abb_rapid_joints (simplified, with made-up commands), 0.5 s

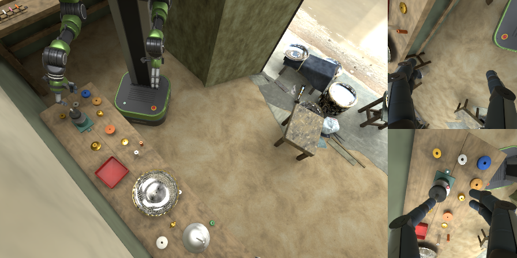R joints -10 6 97 -13 -66 -160, 565 -157 207, 0 0 -100, -99 15 0, 63, tips 0 -41 145, 12 39 147, -12 39 146. L joints 6 -26 120 0 -109 0, 329 246 158, 43 4 -90, -90 -9 -43, 126, tips 0 75 145, 12 -74 147, -12 -74 147. Torso joints 813. Base. Camera 1081 479 1226, -41 2 -91, -14 99 9
T_ROB_R: MoveAbsJ [-10.2,6.3,97.3,-13.3,-65.8,-159.7], v10, fine, tool0;
T_ROB_R: g_MoveTo 62.9;
T_ROB_R: Set_thumb [0.0,-40.7,145.2];
T_ROB_R: Set_index [11.5,39.1,146.6];
T_ROB_R: Set_middle [-11.5,39.5,146.4];
T_ROB_L: MoveAbsJ [5.9,-25.6,120.1,0.0,-108.8,-0.3], v10, fine, tool0;
T_ROB_L: g_MoveTo 126.1;
T_ROB_L: Set_thumb [0.0,75.2,145.4];
T_ROB_L: Set_index [11.5,-74.1,146.5];
T_ROB_L: Set_middle [-11.5,-74.1,146.5];
Set_torso [812.9];
Set_base [0.0,0.0,0.0];

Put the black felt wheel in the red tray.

T_ROB_R: MoveAbsJ [-10.4,13.5,80.1,-13.5,-55.3,-158.7], v150, fine, tool0;
T_ROB_R: g_MoveTo 63.6;
T_ROB_R: Set_thumb [0.0,-41.0,145.2];
T_ROB_R: Set_index [11.5,39.9,146.6];
T_ROB_R: Set_middle [-11.5,39.8,146.4];
T_ROB_L: MoveAbsJ [5.9,-25.8,120.3,0.0,-108.8,-0.3], v10, fine, tool0;
Set_base [0.1,0.1,0.0];
